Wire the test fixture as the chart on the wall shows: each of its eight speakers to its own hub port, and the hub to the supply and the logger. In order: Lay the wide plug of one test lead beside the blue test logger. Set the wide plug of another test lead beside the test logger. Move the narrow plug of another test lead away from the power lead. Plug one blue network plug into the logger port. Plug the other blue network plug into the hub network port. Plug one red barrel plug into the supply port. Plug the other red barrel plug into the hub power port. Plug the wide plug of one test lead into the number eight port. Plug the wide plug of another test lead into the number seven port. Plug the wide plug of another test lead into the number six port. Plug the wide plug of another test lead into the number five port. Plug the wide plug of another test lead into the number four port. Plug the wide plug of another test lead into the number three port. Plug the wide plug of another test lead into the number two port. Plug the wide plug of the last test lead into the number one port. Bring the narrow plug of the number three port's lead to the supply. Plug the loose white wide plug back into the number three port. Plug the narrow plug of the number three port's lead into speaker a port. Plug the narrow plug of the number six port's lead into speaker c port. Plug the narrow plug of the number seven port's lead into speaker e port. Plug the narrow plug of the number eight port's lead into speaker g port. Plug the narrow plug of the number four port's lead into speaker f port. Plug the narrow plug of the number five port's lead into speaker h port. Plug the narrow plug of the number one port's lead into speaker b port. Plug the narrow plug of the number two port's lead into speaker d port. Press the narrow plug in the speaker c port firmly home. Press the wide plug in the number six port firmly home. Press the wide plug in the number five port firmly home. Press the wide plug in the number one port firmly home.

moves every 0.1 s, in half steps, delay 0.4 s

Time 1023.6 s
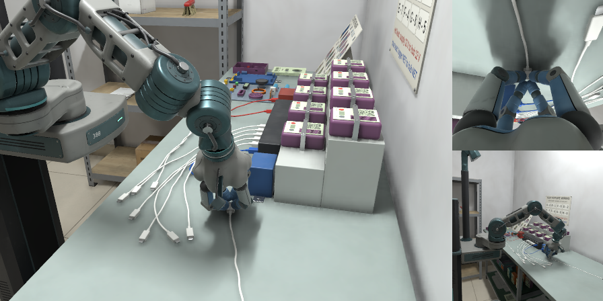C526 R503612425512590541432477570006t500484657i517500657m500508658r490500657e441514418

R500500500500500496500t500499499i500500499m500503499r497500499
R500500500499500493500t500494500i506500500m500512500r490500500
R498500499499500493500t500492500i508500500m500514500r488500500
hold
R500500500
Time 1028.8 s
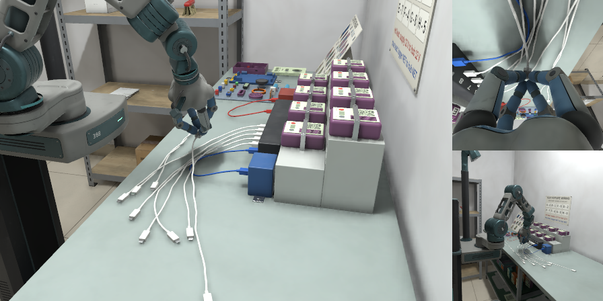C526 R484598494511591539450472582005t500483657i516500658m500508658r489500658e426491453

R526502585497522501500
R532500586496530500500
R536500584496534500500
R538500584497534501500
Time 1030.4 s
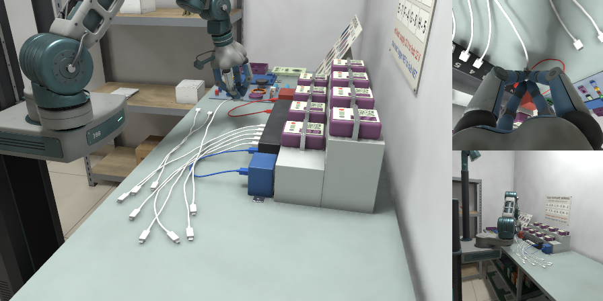C526 R512590541526596513528480594005t500483657i516500658m500507658r489500658e447500487

R526490475498538508500
R527492473498538508500
R531494471499538506500
R535496466501536507500e529520501
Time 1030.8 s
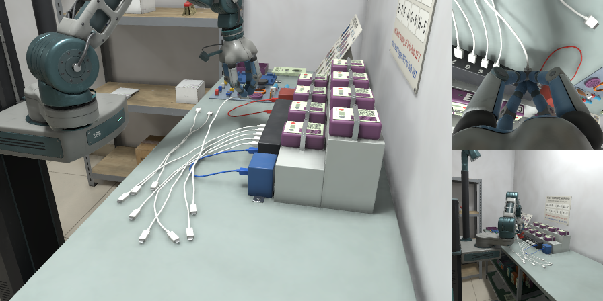C526 R517588536523597505551483585005t500483657i516500658m500507658r489500658e450501488

R538502465501532507500
R541510465499528506500
R540520475500520504500
R535530484501510503500
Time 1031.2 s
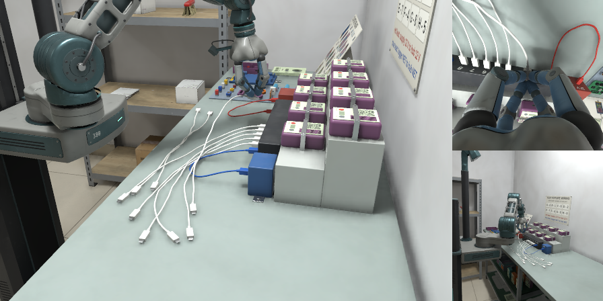C526 R524586529517599499575488565005t500483657i516500658m500507658r489500658e457504489

R525528490500504500500
R516524495
R507518499
R503514499
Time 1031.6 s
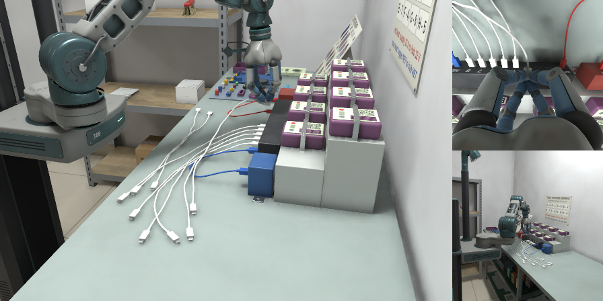C526 R532590523513599496585491552005t500483657i516500658m500507658r489500658e464508489

R501508498
R500506500
hold
hold
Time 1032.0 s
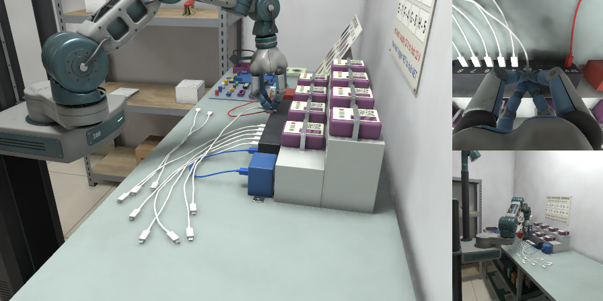C526 R534594523513599496585491552005t500483657i516500658m500507658r489500658e466510490

Rt500497500i502500500
hold
hold
R498502499t500497500i502500500
Rt500497500i502500500
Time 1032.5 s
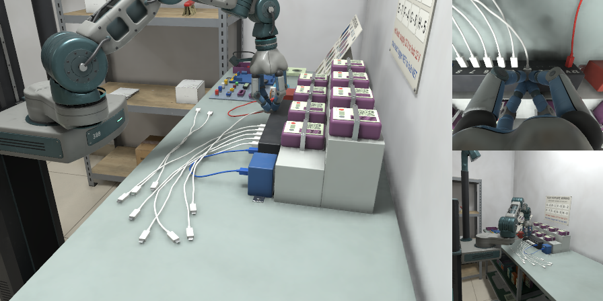C526 R534595523513599496585491552005t500483657i516500658m500507658r489500658e466511490

Rt500497500i502500500
Rt500496500i502500500
Rt500496500i502500500
Rt500496500i502500499
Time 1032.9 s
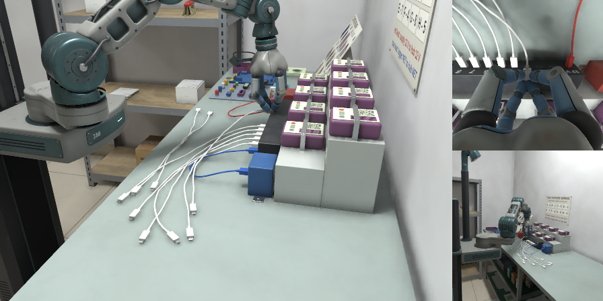C526 R534595523513599496585491552009t500479657i518500657m500507658r489500658e466511490

Ri502500499
Ri502500500
Rt500499500i503500500
Ri503500500
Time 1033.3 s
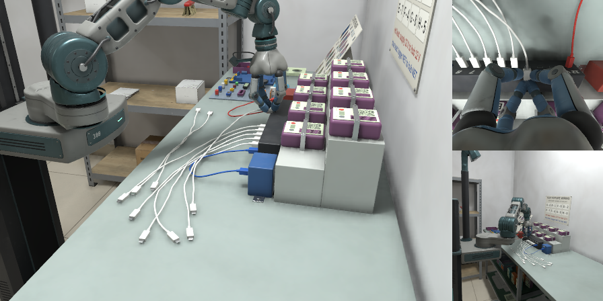C526 R534595523513599496585491552014t500474657i520500657m500507658r489500658e466511490

R500502500498500495500i503500500
R497502501497500487500i503500500
R495502502495500479500i504500501
R493504501492500471500i504500501
R493506501490500466500
R492506503491500464500
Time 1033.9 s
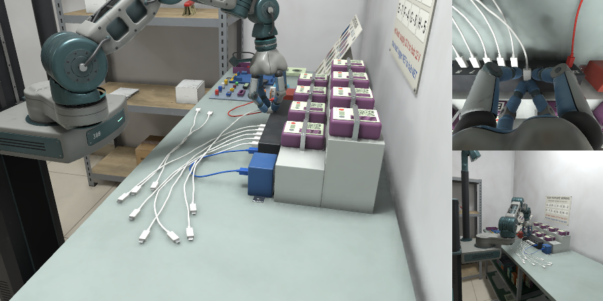C526 R534595523516599496585489552016t500472657i524500657m500507658r489500658e464510490

R492506503491500464500
R493506501492500467500e462510517
R495506502493500474500
R497504501495500484500
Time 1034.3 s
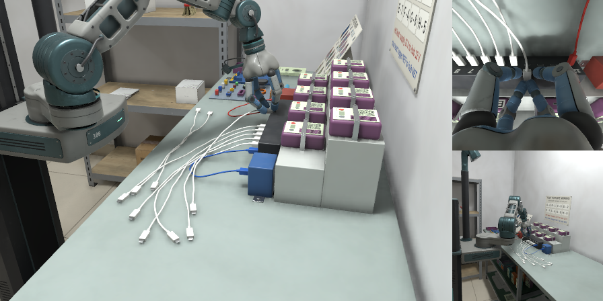C526 R533596523536593491581474553016t500472657i528500658m500507658r489500658e455507492

R500502500497500492500
hold
hold
hold
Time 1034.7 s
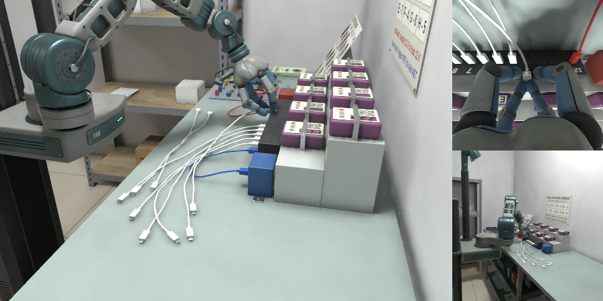C526 R532596523554583487574461554016t500472657i528500658m500507658r489500658e450508494

Rt500504501i495500500m500498500r506500500
Rm500499500r505500500
Rt500505500i494500500r505500499
Rt500506500i495500500
Rt500501500i494500500
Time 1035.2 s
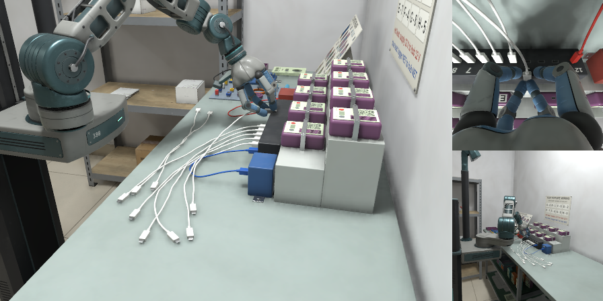C526 R533596523557581486573459555016t500472657i528500658m500507658r489500658e449509494

Rt500505498i493500497m500490495r512500494
Rt500513493i481500489m500478486r525500485
R499502502t500520488i471500481m500468476r535500475
R495500502t500521488i470500480m500466474r537500473
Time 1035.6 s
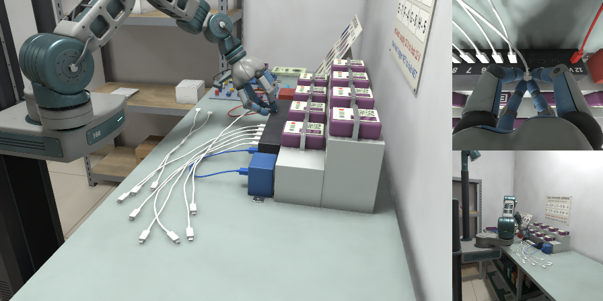C526 R532596523557581486573459555013t500477658i523500658m500509659r488500660e449508494

R489496503t500519489i471500481m500467475
R485494503i471500482
R480492503t500514493i478500488m500474483r529500481
R478492504t500513494i480500489m500476484r527500482
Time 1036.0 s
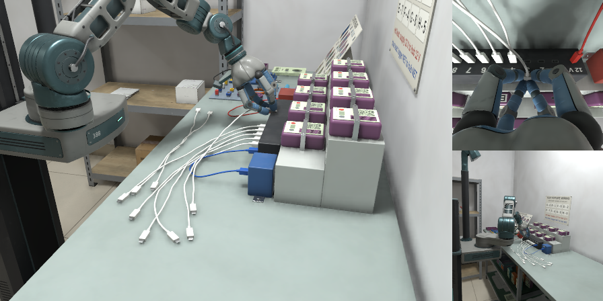C526 R532596523557581486573459555008t500480656i520500656m500507658r490500659e449508495

R482494504
R487498503
R493500501
hold
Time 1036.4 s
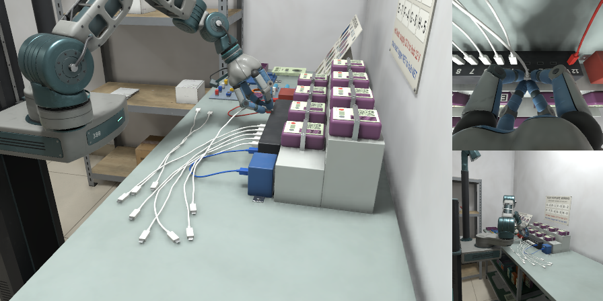C526 R529595524557581486573459555008t500480656i520500656m500507658r490500659e447507494

hold
hold
Rt500512495m500505501r495500501
hold
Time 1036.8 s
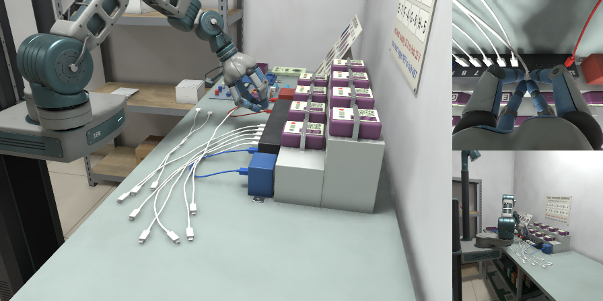C526 R526594525557581486573459555009t500479656i520500657m500507658r490500659e445506494

Rm500511504r488500505
Rt500513494m500513505r487500504
Rm500513505r486500504
Rm500514504r486500503
Rm500514503r486500503
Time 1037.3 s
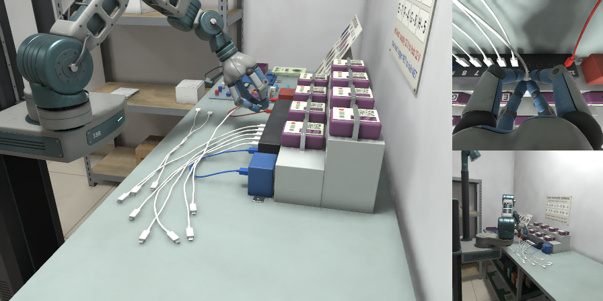C526 R526594525557581486573459555013t500479657i520500657m500511659r485500660e445506494

Rm500514503r486500502
Rm500514502r486500501
Rm500514502r486500501
Rm500514501r486500500
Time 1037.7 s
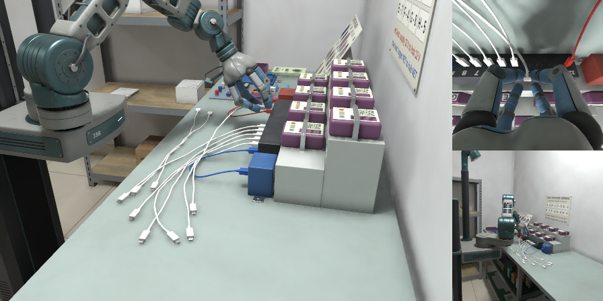C526 R526594525557581486573459555027t500479657i520500657m500525664r471500665e445506494

hold
R497500501
R490500502
R482502504
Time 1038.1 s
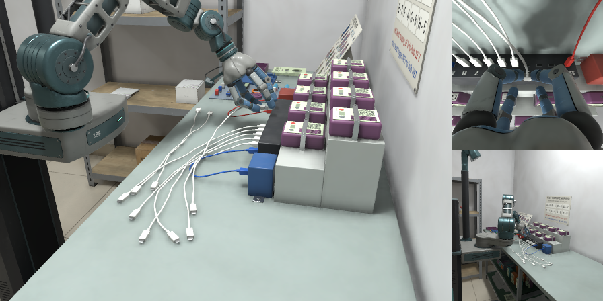C526 R526594525557581486573459555044t500479657i520500657m500542667r454500667e445506494

R470512507499502497500
R461526509497504492500
R463538510497504489500
R471546508496506487500e493520539
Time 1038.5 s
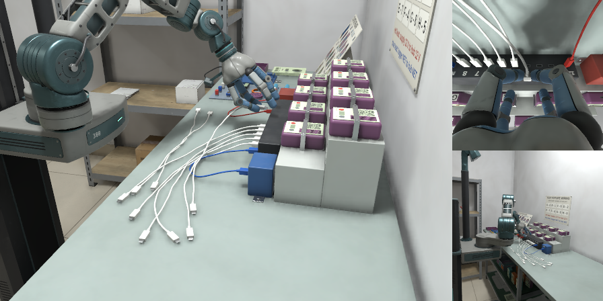C526 R525594525557581486573459555053t500479657i520500657m500551668r445500667e444506494

R481538506496506487500e498520539
R488526505497504492500e500514527
R493512501498502495500e499508515
hold
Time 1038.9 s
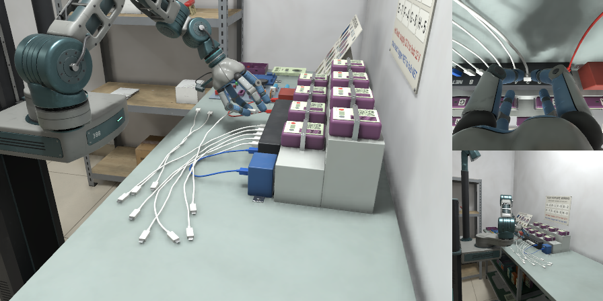C526 R518599527560578484572456554053t500479657i520500656m500551668r444500667e441508498

R500502500500500500500
hold
Rm500505499r495500499
R500498500
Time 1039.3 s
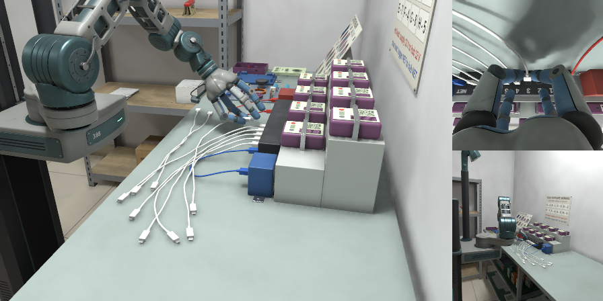C526 R516605527565573480570452553053t500479657i520500656m500551668r444500667e440511504

Rm500505499r495500499
Rm500505498r495500498
Rm500505498r495500498
Rm500505498r494500498
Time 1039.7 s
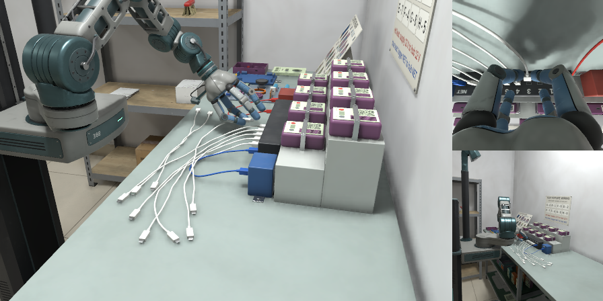C526 R516605527565573480570452553055t500479657i520500656m500554667r442500666e440511504

Rm500505498r492500498
hold
hold
hold
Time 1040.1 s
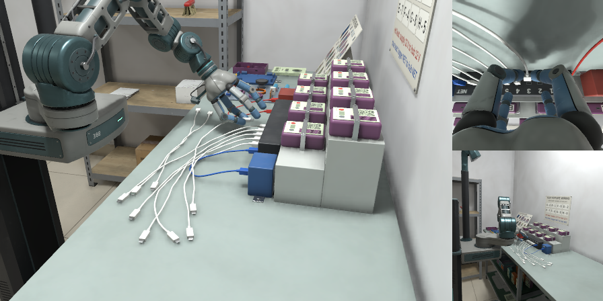C526 R516605527565573480570452553062t500479657i520500656m500560665r435500664e440511504

Rm500507498r491500497
Rr491500497
Rm500507498r490500497
Rm500508498r490500497
Rm500508497
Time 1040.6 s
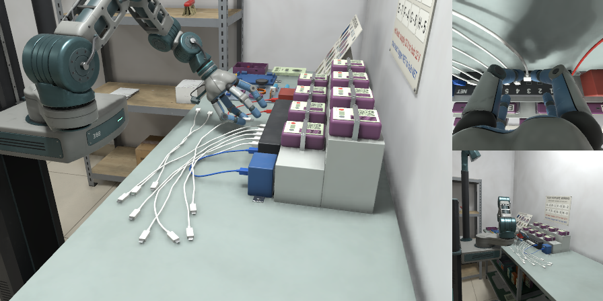C526 R516605527565573480570452553066t500479657i520500656m500564663r429500663e440511504

Rm500508497r495500498
hold
hold
hold
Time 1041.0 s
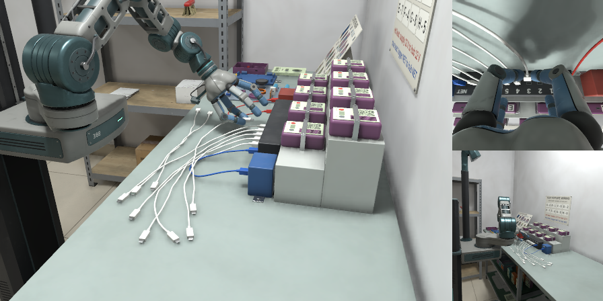C526 R516605527565573480570452553075t500479657i520500656m500573661r416500659e440511504

R507502499
R515502497500502500500
R527504496
R535504493499504497500
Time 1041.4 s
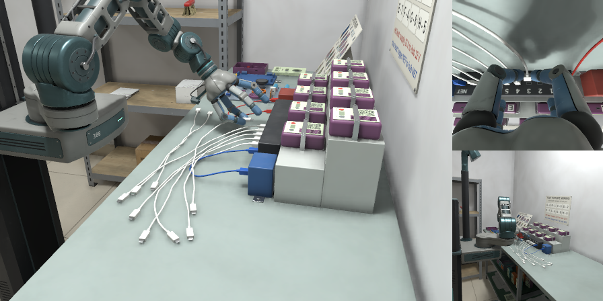C526 R516605527565573480570452553081t500479657i520500656m500580658r413500658e440511504

R537504494
R530504493501502498500
R521500495
R511500497
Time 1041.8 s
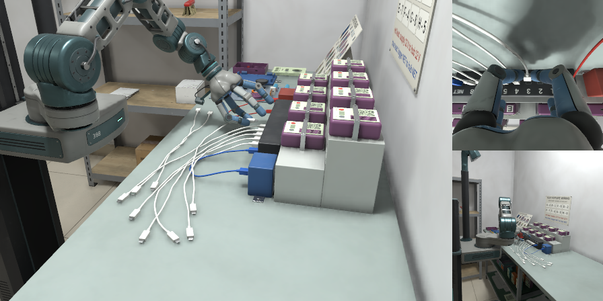C526 R521606526565573478571452551082t500479657i520500656m500580658r413500658e444512505

hold
hold
hold
R503500499
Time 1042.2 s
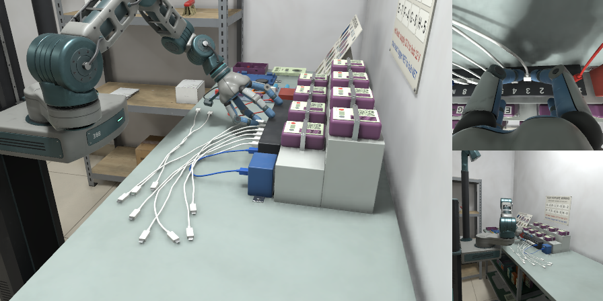C526 R526606525565572478571451550082t500479657i520500656m500580658r413500658e447514505

R505500498
R508500497
R508498497
R508498497
R505500498
R503500499
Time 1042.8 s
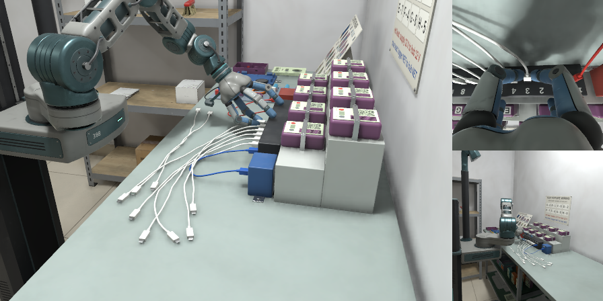C526 R527606525566572478571451551082t500479657i520500656m500580658r413500658e447514505

hold
hold
hold
R503500499m500503499
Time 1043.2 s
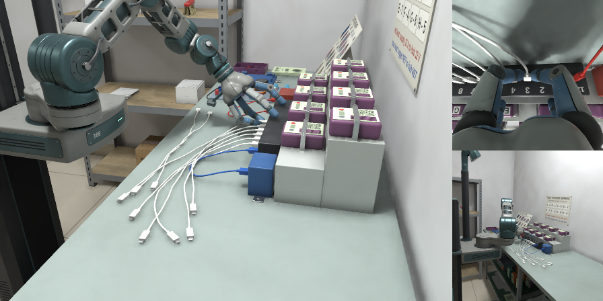C526 R528606525565572478571451551082t500479657i520500656m500580658r413500658e448514504

R505500498
R508498497
R510498494
R510498494
R512498495
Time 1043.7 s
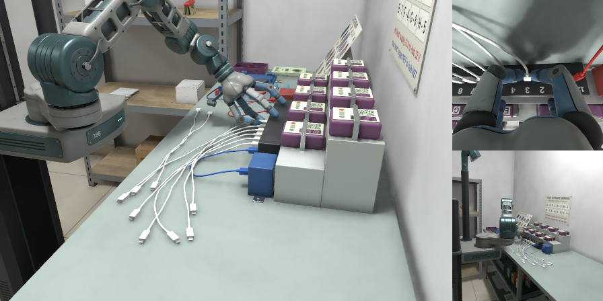C526 R528606525565572478571451551083t500479657i520500656m500581658r413500658e448514504

hold
hold
R506500496
Rt500508497i487500494
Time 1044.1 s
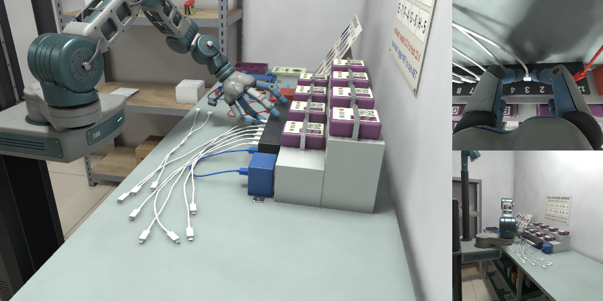C526 R529606525565573478571451551084t500479657i520500656m500582657r413500658e449514504

R504500497
R503500499
R503500499
R503500499
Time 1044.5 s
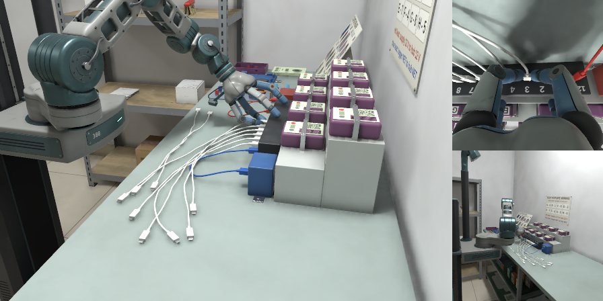C526 R529606525565573478571451551084t500479657i520500656m500582657r413500658e449514504

hold
R503500499
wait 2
Rt500496500i503500500
hold
Rt500496499
Ri503500499
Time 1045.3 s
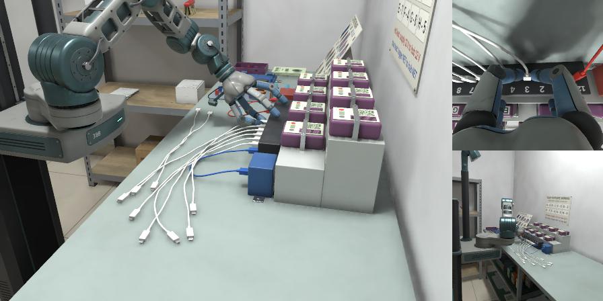C526 R529606525565573478571451550085t500478657i520500657m500582657r413500658e449514504

Rt500499500
R498500499t500502501
Rt500504501i503500500
Ri504500500
Rt500504501i504500501
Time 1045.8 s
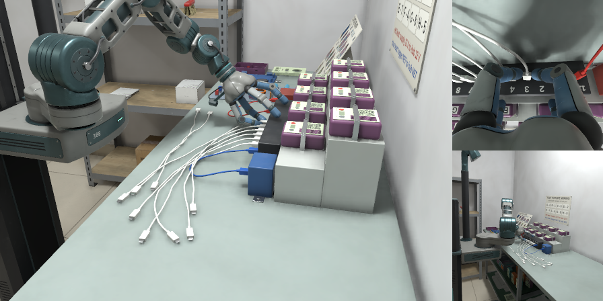C526 R529606525566572478571451550089t500474656i525500656m500582657r413500658e449514504

Rt500502500i503500500
Rt500501500i502500500
Rt500498499
Rt500496498
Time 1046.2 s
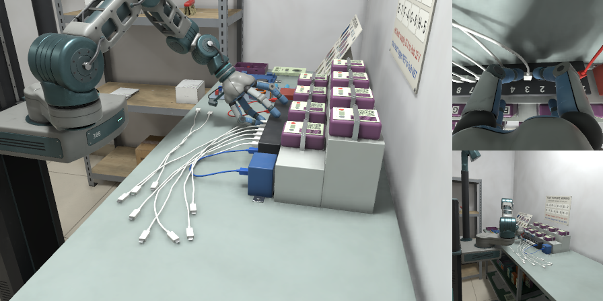C526 R529606524566572478571451551085t500478658i528500656m500582657r413500658e449514504

R497500501t500495497
R495500502t500498500
R488500501498498499500t500501501
R484500501499494497500
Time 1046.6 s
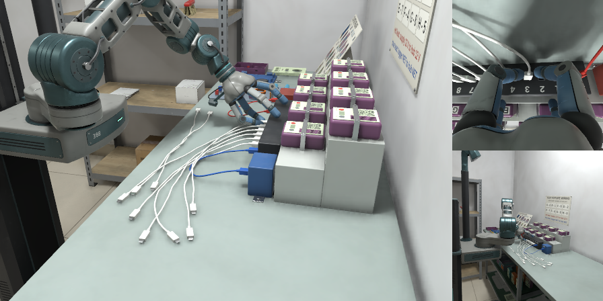C526 R529606525566572478571451551087t500477657i530500656m500582657r413500658e449514504

R481500502499492497500t500501501i500500501
R483500503499490497500
R487502503500492500500
R491500500500494500500
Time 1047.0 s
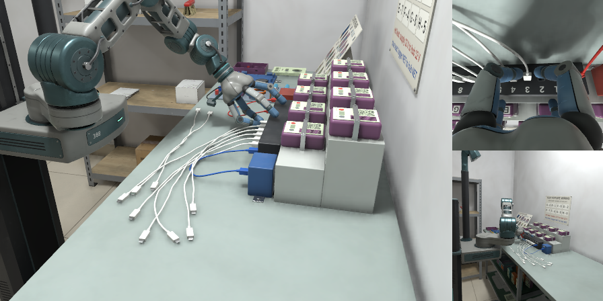C526 R527606525567572479569451552088t500476657i530500656m500582657r413500658e447513504

hold
hold
hold
R501502503
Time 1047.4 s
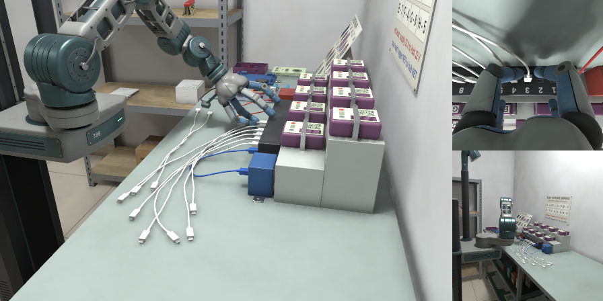C526 R524606525568571483566450556088t500476657i530500657m500582657r413500658e445512503

R501504503
R501504503
R501504503
hold
hold
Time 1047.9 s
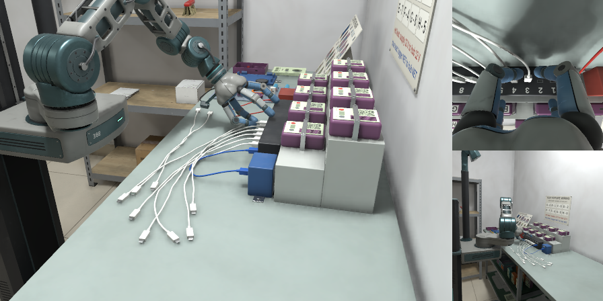C526 R524606526568571483566450557088t500476657i530500657m500582657r413500658e445512503

hold
Rt500511500i493500501
hold
Ri493500501
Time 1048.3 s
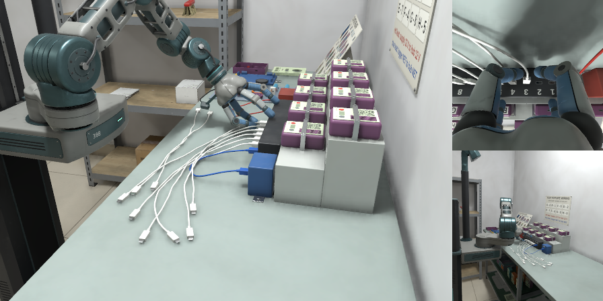C526 R524607526568571483566450557088t500476657i530500657m500582657r413500658e445512504

Ri493500501
Ri492500500
Ri492500499
hold
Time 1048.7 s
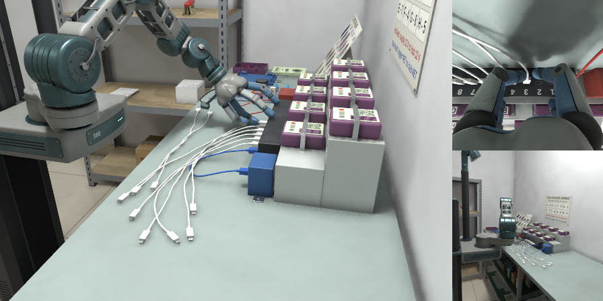C526 R524607526568571483566450557078t500486658i524500658m500582657r413500658e445512504

Ri496500499
R500500500i494500498
Rt500501499i492500497
Ri490500495
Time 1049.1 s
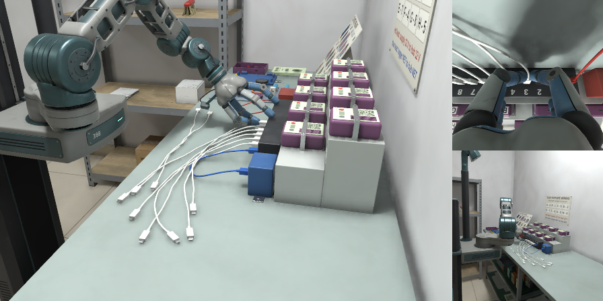C526 R524607526568571483566450557077t500486658i517500659m500582657r413500658e445512504

Ri489500494
Ri488500494
Rt500501500i488500494
R504498497t500501501
R505498496
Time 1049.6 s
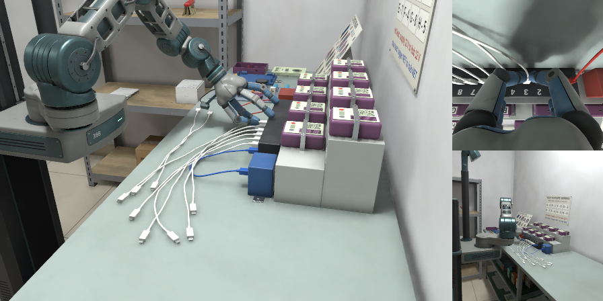C526 R524607526568571483566450557077t500486657i515500658m500582657r413500658e445512504

R508496493
R513496493
R515496492
R518498491t500503498i503500501
